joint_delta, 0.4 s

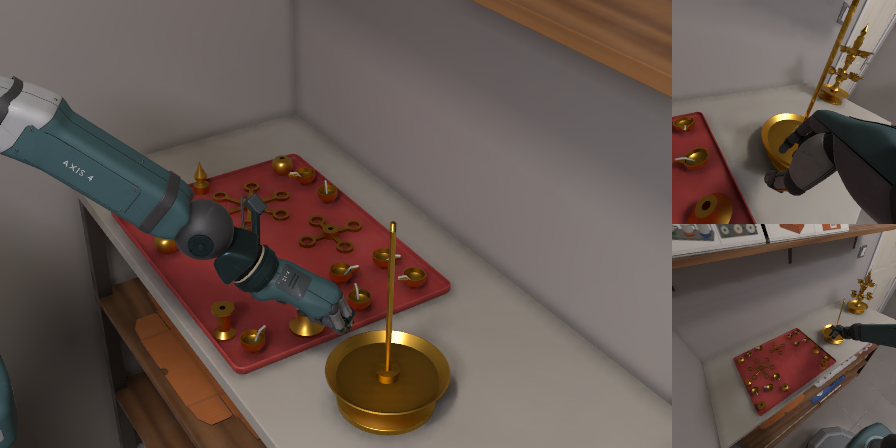R joints 32 8 120 6 40, 536 -259 87, 41 20 -89, 46 -89 2, 19, tips 15 23 124, 16 70 125, 7 43 74. Torso joints 491. Base. Camera -29 -1129 930, 46 70 -55, 83 -55 0

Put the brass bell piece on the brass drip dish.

R414474549458560502t500499500i499502501m500500501 B500500500
